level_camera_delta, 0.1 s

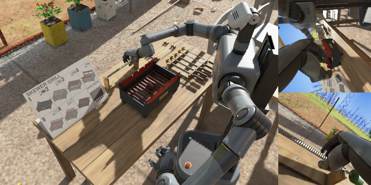R -85 1070 1271, -24 96 11, -71 -26 65, 21, tips 17 28 124, 25 67 125, 6 65 125, -14 65 121. L 60 904 479, -56 57 60, -72 4 -70, 34, tips 17 -22 123, 26 -72 125, 6 -72 125, -13 -40 66. Base. Camera 1165, -1 73 68, 100 1 0

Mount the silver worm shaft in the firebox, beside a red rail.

R500499500500500500493t500505500i499494500m500495500r500495500 L500500500500500500501t500501500i500500500m500500499r500500500 B500500500
